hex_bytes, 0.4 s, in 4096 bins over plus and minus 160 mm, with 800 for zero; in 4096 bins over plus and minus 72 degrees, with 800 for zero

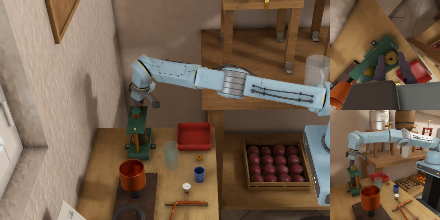R -173 1055 1355, -24 96 11, 56 4 83, 25. Camera 1224, -4 62 78, 100 6 0

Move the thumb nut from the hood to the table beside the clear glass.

7A08297E88867B038EC4B
